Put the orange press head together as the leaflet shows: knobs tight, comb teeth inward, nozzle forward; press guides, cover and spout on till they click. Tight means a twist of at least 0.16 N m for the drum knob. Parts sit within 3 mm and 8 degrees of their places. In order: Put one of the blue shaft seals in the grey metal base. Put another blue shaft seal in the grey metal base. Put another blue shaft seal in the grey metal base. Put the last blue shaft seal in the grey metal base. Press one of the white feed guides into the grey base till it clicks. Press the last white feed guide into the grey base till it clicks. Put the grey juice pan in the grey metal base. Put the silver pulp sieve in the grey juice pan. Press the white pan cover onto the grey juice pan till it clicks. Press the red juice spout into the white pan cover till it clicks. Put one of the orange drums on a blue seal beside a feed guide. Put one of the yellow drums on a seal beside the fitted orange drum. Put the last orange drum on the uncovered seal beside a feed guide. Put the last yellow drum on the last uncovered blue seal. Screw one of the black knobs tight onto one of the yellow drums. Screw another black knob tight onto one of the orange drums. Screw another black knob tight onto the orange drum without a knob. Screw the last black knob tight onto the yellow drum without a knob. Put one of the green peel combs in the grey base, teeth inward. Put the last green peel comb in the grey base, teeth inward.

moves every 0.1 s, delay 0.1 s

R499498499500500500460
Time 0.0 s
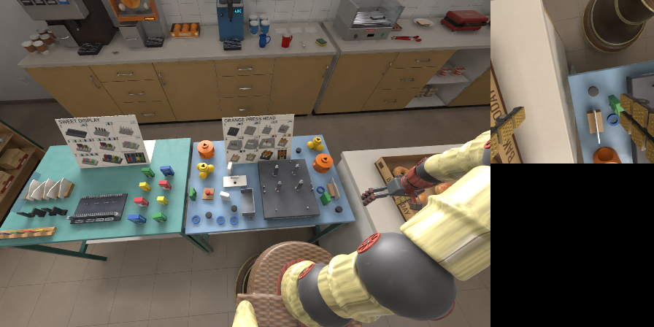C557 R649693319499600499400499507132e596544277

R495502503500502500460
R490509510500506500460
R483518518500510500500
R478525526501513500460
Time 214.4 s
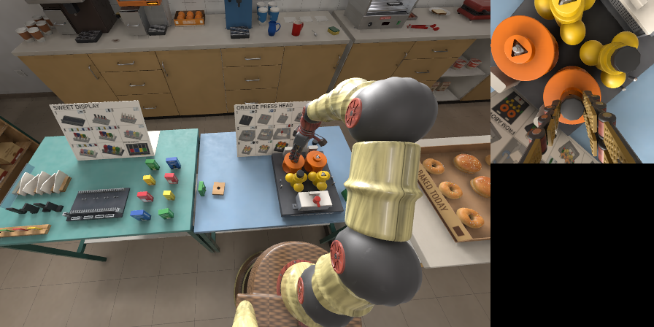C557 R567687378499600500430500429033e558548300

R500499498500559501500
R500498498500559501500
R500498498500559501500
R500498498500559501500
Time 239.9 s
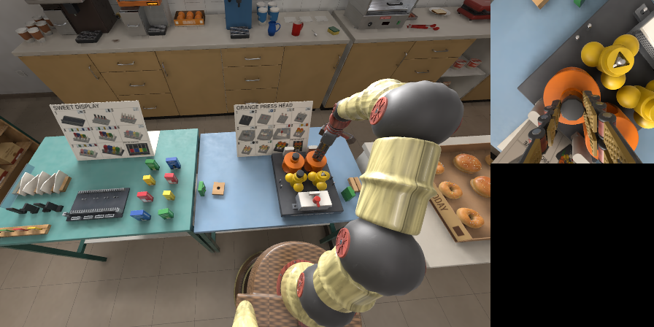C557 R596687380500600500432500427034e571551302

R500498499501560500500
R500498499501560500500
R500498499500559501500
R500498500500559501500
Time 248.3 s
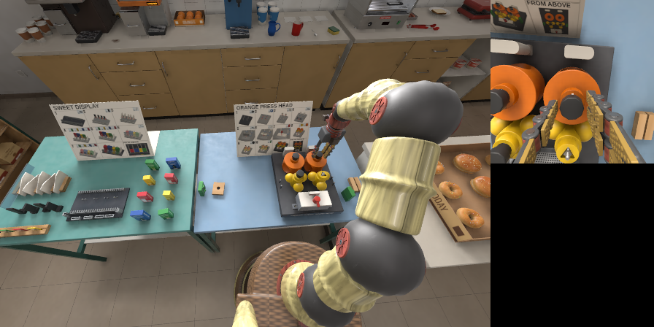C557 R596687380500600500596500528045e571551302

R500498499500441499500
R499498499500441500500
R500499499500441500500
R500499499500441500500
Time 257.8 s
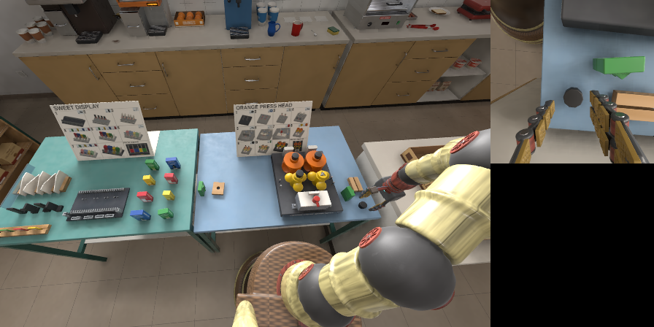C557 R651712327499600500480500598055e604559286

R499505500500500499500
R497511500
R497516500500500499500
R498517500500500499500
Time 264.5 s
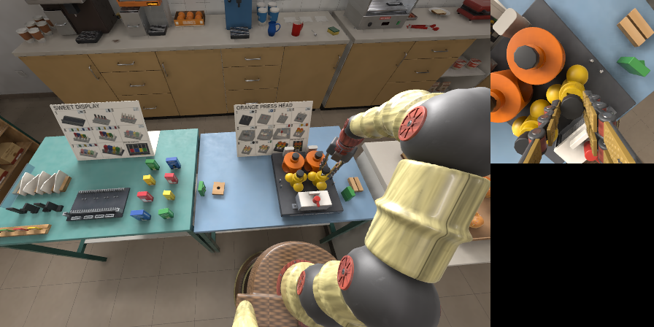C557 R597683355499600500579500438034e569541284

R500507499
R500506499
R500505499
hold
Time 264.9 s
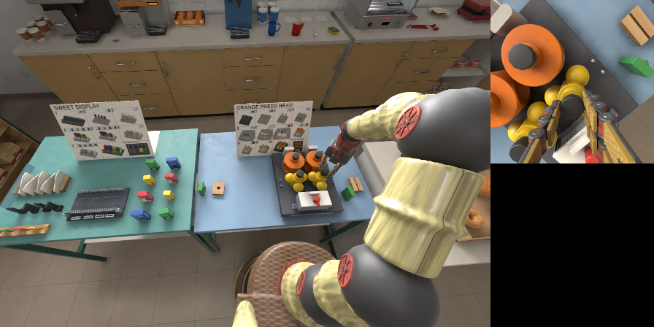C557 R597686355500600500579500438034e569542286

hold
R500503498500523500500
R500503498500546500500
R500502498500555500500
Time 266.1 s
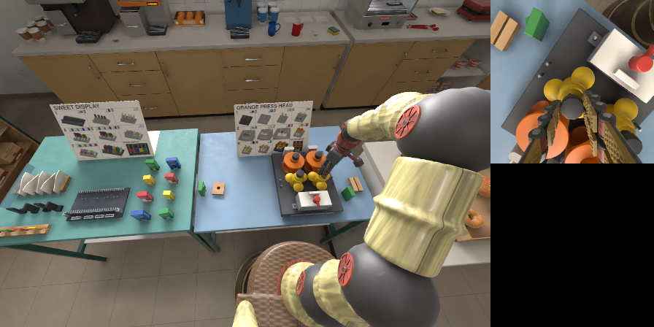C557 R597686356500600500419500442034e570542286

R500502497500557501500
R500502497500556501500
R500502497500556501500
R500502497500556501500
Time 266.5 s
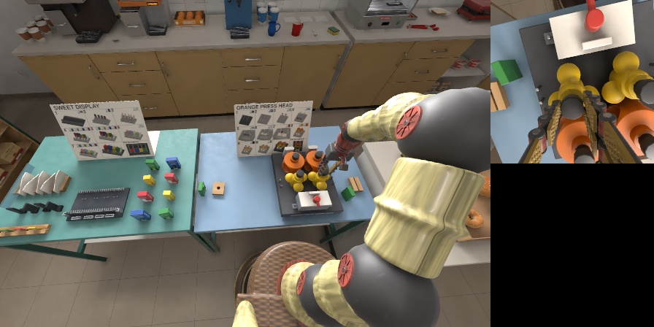C557 R597686356500600501402500520034e570542286

R499502497500556501500
R499502497500556501500
R499502497500557501500
R499502497501557501500
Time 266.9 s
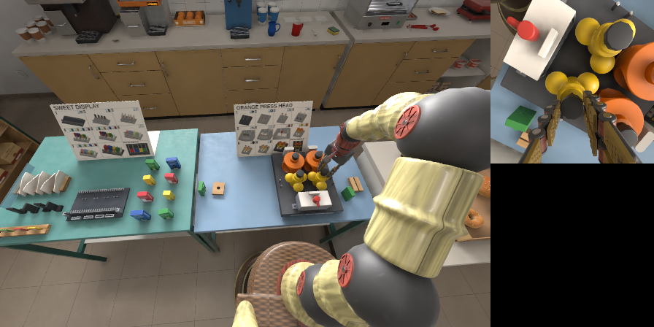C557 R597686356501600500448501585034e569542286

R499502497501556501500
R499502497501556501500
R499502497501556501500
R499502498502557501500
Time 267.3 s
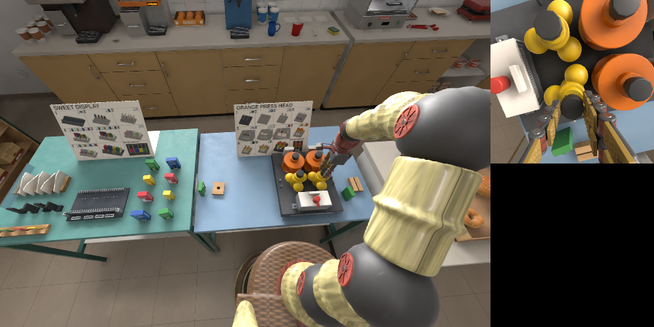C557 R597686355501600499527501596034e569542287

R499502498502557501500
R499502498501556500500
R499502498501556500500
R499502498500556500500
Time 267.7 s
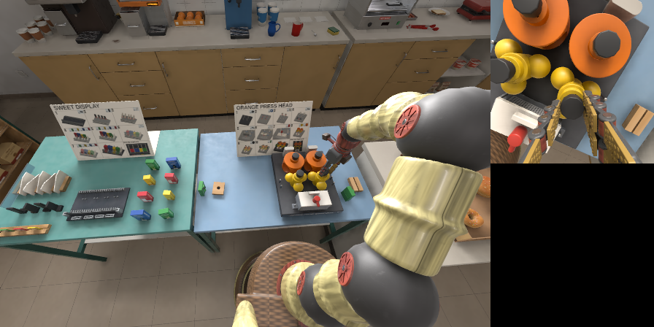C557 R597686356500600499589500546034e569542287

R499502498500553500514
R500502498500534500511
R500502498500513500500
hold
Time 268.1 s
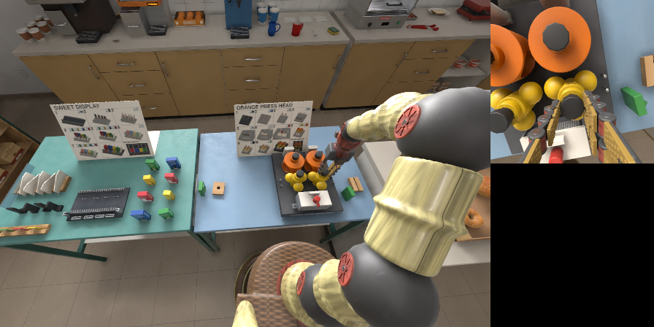C557 R597686356500600500599500487034e570542287

hold
hold
hold
hold
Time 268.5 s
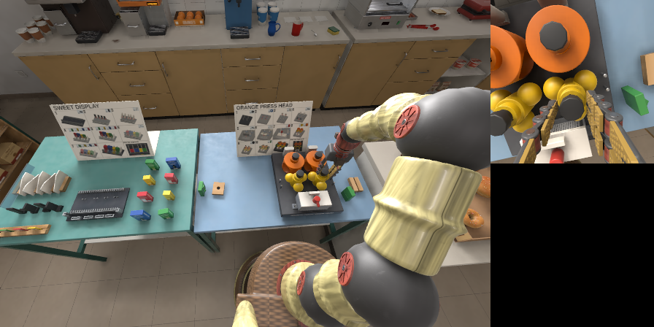C557 R597687355500600499599500487045e570543287

R499498499500496500500
R499498500500476500500
R500498500500454499500
R500498499500444499500
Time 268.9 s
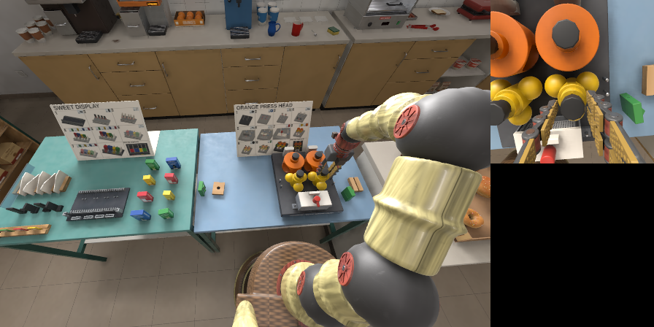C557 R597687355500600499599500510045e570543287

R500498498500442500500
R500498499500441500500
R500499499500441500500
R500499499500441500500
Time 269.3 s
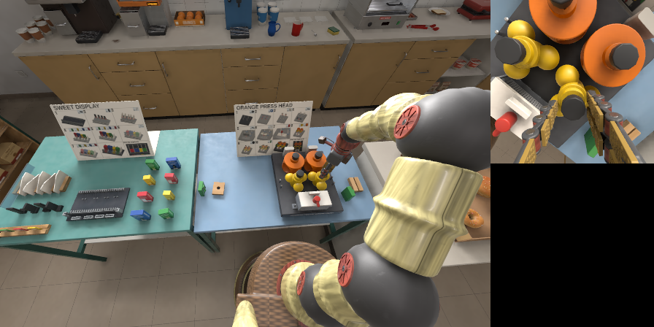C557 R597687355501600500557500582045e569542287

R500499499500441500500
R500498499500441500500
R500498499500441499500
R500498499500441499500
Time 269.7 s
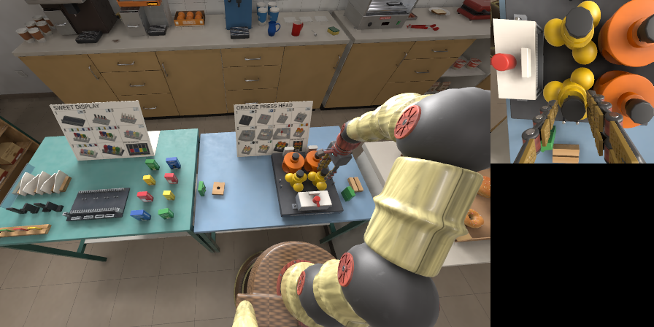C557 R597687355500600500474500596045e569542286

R499499499500441500500
R500499499500442500500
R500499499500442500500
R500498499500441500500
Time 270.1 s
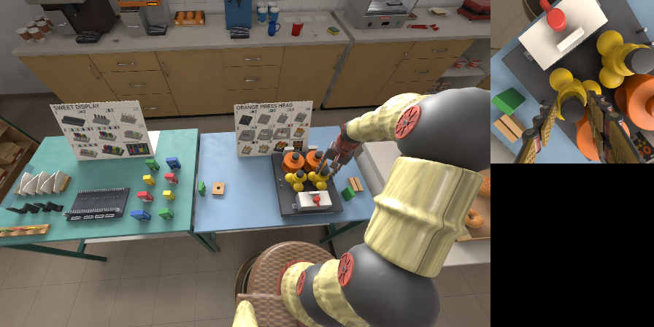C557 R597687355500600500409500542045e570542286

R500498499500441499500
R500498499500441499500
R499499499500441500500
R500499499500441500500
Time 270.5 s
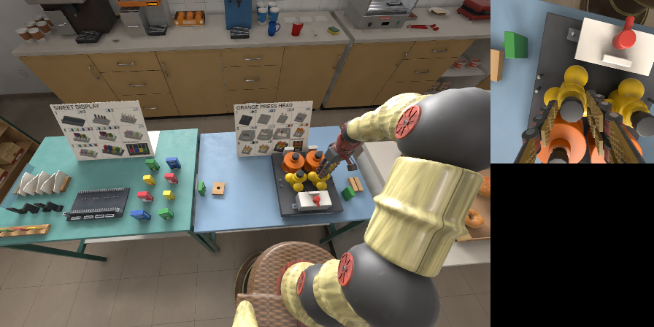C557 R597687355500600500409500458045e570542287

R500499499500441500500
R500498499500441499500
R500498499501445499480
R499498499500465500500
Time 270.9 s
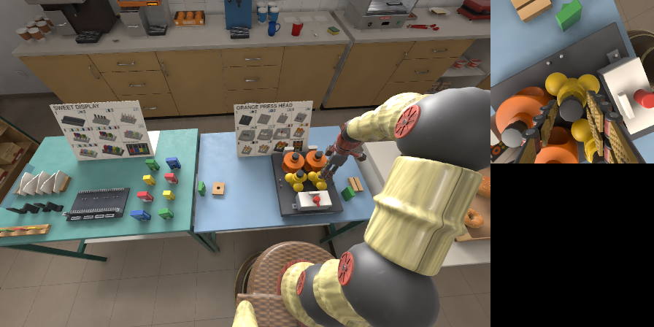C557 R597687355500600499474499404045e570543287

R499499499500486500500
hold
R500499499500499500500
hold
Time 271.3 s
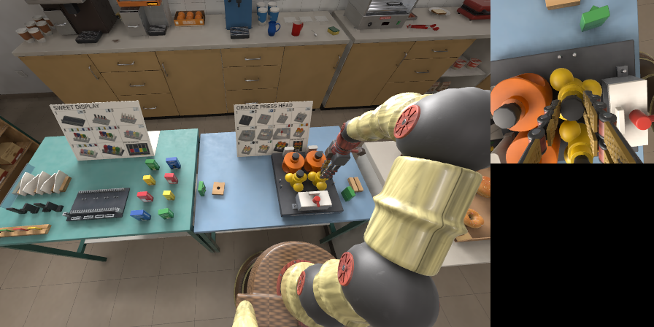C557 R597687355500600500495500400034e570543287

hold
hold
hold
R500499497500525500500
R500499497500549501500
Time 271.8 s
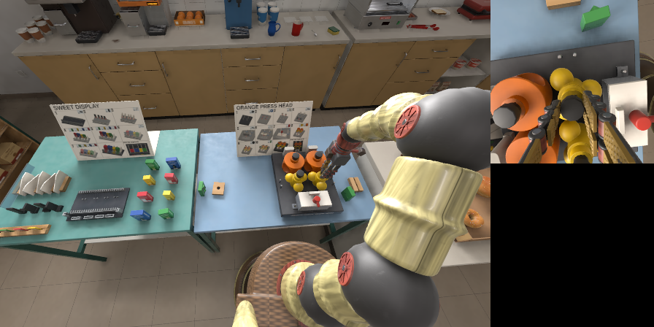C557 R597687355500600500496500400033e570543287

R500499497500559501500
R500499497500560501500
R500499497500560501500
R500499497500560501500
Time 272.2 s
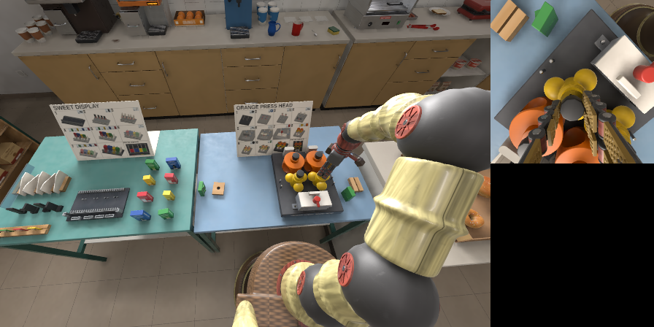C557 R597687355500600500427500432033e570542286

R500498497499560501500
R499498497499560501500
R499498497500560501500
R499498497500560501500
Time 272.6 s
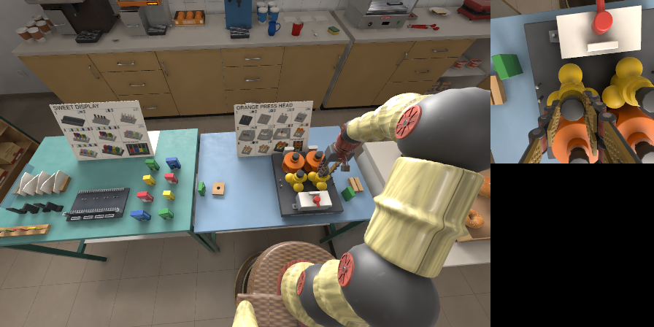C557 R597687355500600501401500512033e569542286

R500498497500560502500
R500498497500560502500
R499498498501560501500
R499498498501560501500
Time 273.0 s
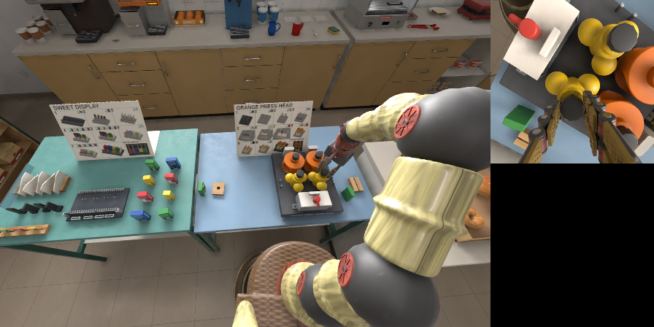C557 R597687355501600500445501584033e569542286

R500498498501560501500
R500498498501560501500
R500498498501560500500
R500498498501560500500
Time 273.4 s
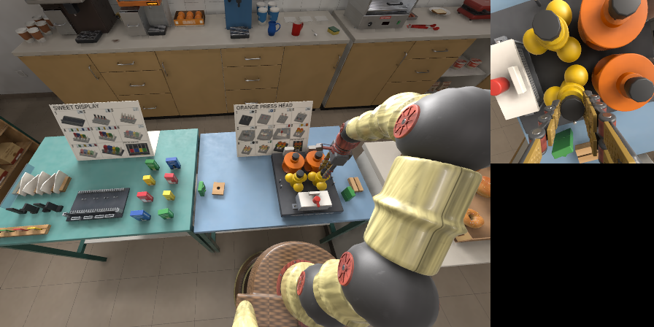C557 R597687355501600499529501596033e569543286

R500498498501560500500
R500498498501561500500
R500498498501561500500
R500498498500556500515
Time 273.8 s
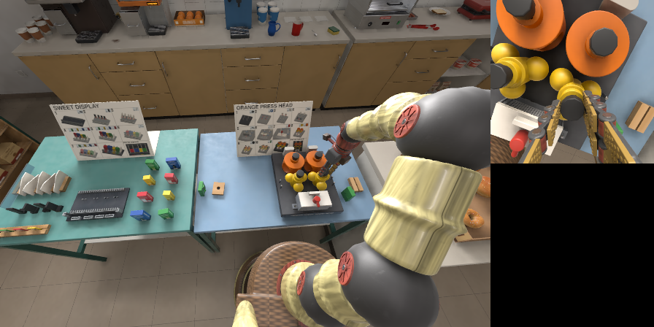C557 R597687355500600499592500539033e570543287

R500498498500536500511
hold
hold
hold
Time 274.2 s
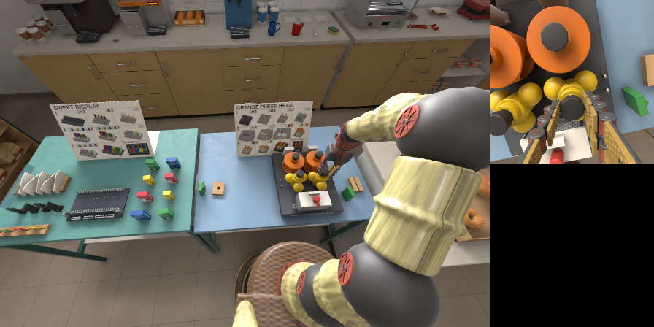C557 R597687355500600499599500487036e570543286

hold
R499499500500496500500
R499499499500476499500
R500498499500455499500
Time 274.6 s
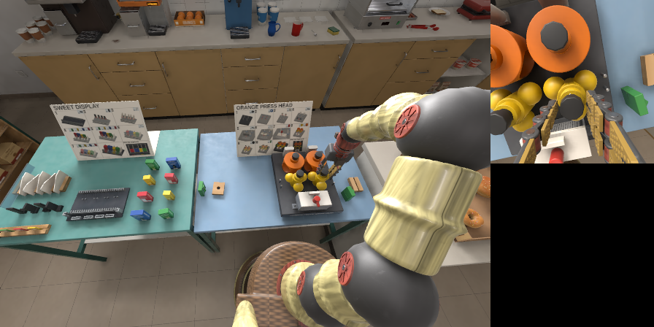C557 R597687355500600499599500489045e570543287

R500498499500444500500
R500498499500441500500
R500499499500441500500
R500498499500441500500
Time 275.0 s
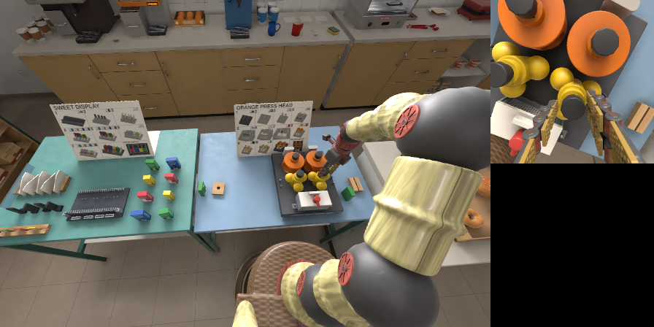C557 R597687355501600500580500560045e569542287

R500498499500441500500
R500498499500441499500
R500499499500441499500
R499499499500441500500
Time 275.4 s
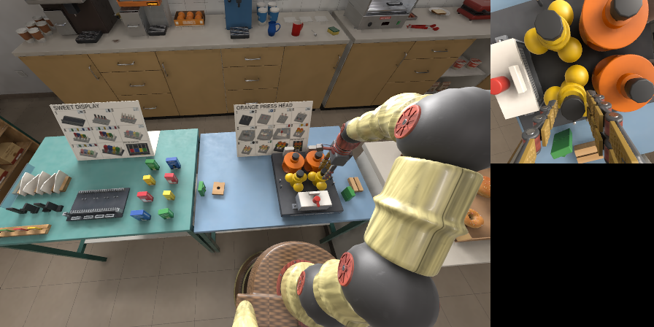C557 R597687355501600500506500600045e569542287

R500498499500442500500
R500498499500442500500
R500498499500441500500
R500499499500441499500
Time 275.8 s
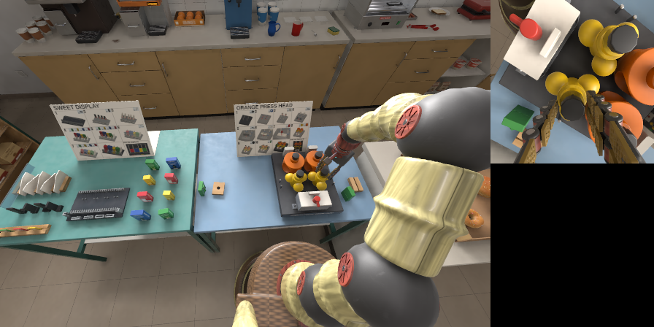C557 R597687355500600501428500569045e570542286

R500499499500441499500
R499499498500441500500
R500498499500441500500
R500498499500441499500
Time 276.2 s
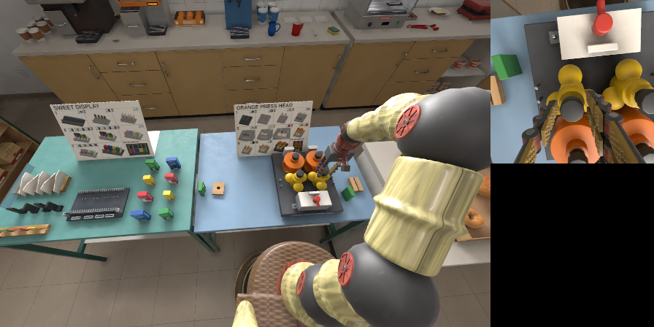C557 R597687355499600500401499489045e570542287

R500498499500441499500
R500499499500442500500
R500499499500442500500
R500499499500445500480
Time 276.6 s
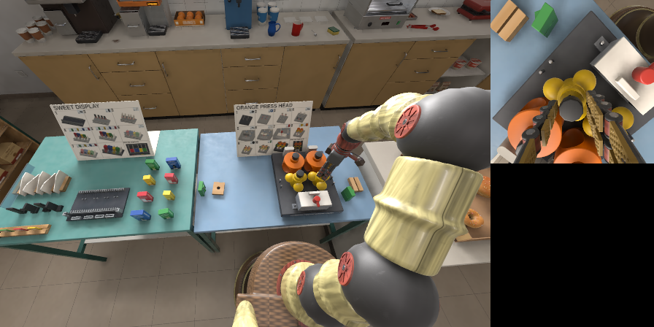C557 R597687355499600500444499417045e570543287

R499498499500464500500
R499498499501485500500
hold
hold
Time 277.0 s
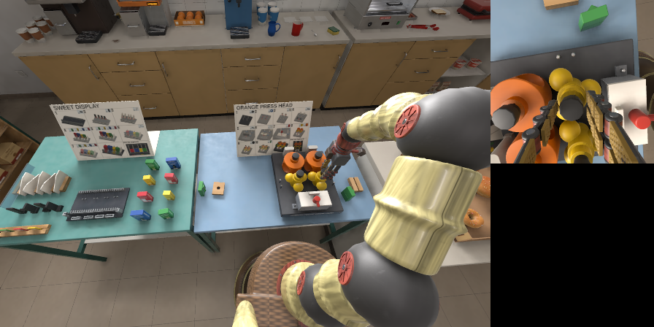C557 R597687355499600500495499400045e570543287

hold
hold
hold
hold
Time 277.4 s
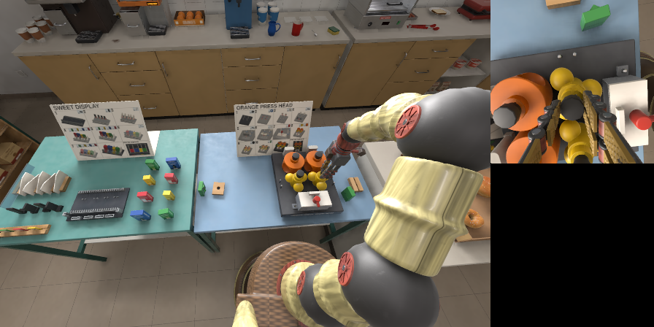C557 R597687355499600500495500400034e570542286

R500498497499524500500
R500498497499548500500
R500498497499559500500
R500498497500560501500
